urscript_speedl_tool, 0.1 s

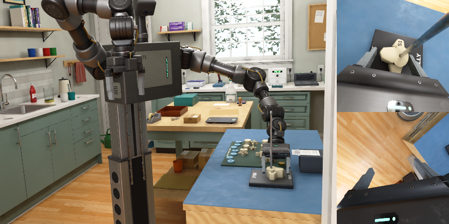R -143 147 1178, 0 100 0, 74 0 67, 110. L 417 535 1443, -21 71 -68, -95 0 30, 85. Base. Camera 577, -1 18 98, 100 5 0

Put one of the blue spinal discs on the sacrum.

speedl(in_tool([0.000, 0.000, 0.000, 0.00, 0.00, 0.00]), a=5) # right
rq_move(0) # right
speedl(in_tool([-0.035, 0.029, -0.162, 0.00, 0.00, 0.00]), a=5) # left
rq_move(59) # left
set_base([0.000, 0.000, 0.00])
